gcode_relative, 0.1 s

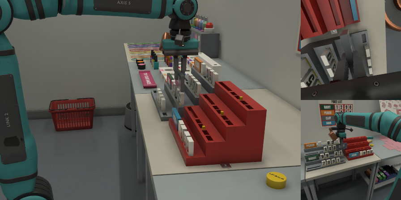R 497 274 154, -1 1 -100, -95 -30 0, 11. Camera 624 -823 432, -19 93 -31, 98 20 -1

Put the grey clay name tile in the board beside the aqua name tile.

G91 G1 X11.0 Y-19.3 Z-2.1 A0.0 B0.0 C0.0 S0.0
